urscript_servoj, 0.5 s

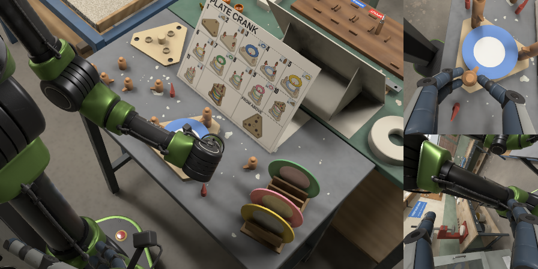R joints 57 9 128 20 115 -14, 122 -347 1419, -52 79 -32, 55 2 -84, 126, tips 0 -75 146, 12 74 147, -12 74 147. L joints -47 16 64 -46 -92 -116, 423 5 935, -21 44 -87, 91 41 -1, 24, tips 0 20 145, 12 -21 147, -12 -21 146. Torso joints 835. Base. Camera 228 -602 2019, 19 51 -84, 94 -35 0
servoj([0.9975, 0.1489, 2.2304, 0.3433, 2.0027, -0.2390]) # right
rq_move(0) # right
set_thumb([0.000, -0.075, 0.146]) # right
set_index([0.012, 0.074, 0.147]) # right
set_middle([-0.012, 0.074, 0.147]) # right
servoj([-0.8141, 0.2818, 1.1142, -0.8116, -1.5986, -2.0277]) # left
rq_move(206) # left
set_thumb([0.000, 0.020, 0.145]) # left
set_index([0.012, -0.021, 0.147]) # left
set_middle([-0.012, -0.021, 0.146]) # left
set_torso([0.835])
set_base([0.000, 0.000, 0.0000])

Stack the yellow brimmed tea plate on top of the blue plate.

servoj([-0.8136, 0.2572, 1.3279, -0.8055, -1.7145, -2.1279]) # left
rq_move(185) # left
set_thumb([0.000, 0.026, 0.145]) # left
set_index([0.012, -0.025, 0.147]) # left
set_middle([-0.012, -0.025, 0.146]) # left
set_base([0.000, 0.000, -0.0002])
